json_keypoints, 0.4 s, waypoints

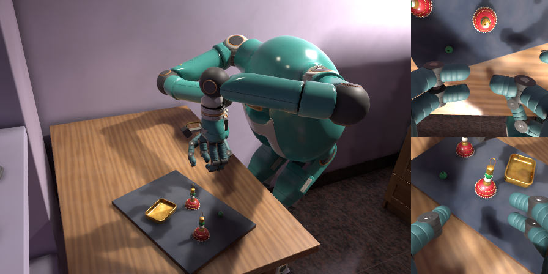R 469 201 99, 56 58 -59, 78 -61 14, 60, tips 0 -39 146, 12 38 146, -12 38 146. L 501 272 146, 1 0 -100, -10 -99 0, 18, tips 0 18 130, 12 -17 130, -12 -17 130. Base. Camera 902 923 663, -44 -75 -49, -87 49 4
{"right": {"points": [401.8, 130.5, 169.7, 437.8, 225.1, 93.8, 500.3, 176.3, 104.8], "thumb": [0.0, -39.3, 145.7], "index": [11.5, 37.8, 146.3], "middle": [-11.5, 37.8, 146.3]}, "left": {"points": [500.3, 271.4, 266.3, 499.0, 252.6, 146.3, 503.0, 290.4, 146.3], "thumb": [0.0, 18.3, 129.6], "index": [11.5, -16.8, 130.3], "middle": [-11.5, -16.8, 130.3]}, "base": [0.0, 0.0, 0.000]}

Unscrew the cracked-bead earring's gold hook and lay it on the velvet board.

{"right": {"points": [363.7, 186.1, 125.5, 446.7, 262.7, 68.5, 483.1, 193.2, 84.5], "thumb": [0.0, -39.3, 145.8], "index": [11.5, 38.3, 146.5], "middle": [-11.5, 38.3, 146.5]}, "left": {"points": [542.5, 264.0, 236.0, 540.4, 245.2, 116.0, 545.4, 282.8, 116.0], "thumb": [0.0, 18.3, 129.7], "index": [11.5, -17.0, 130.3], "middle": [-11.5, -17.0, 130.3]}}
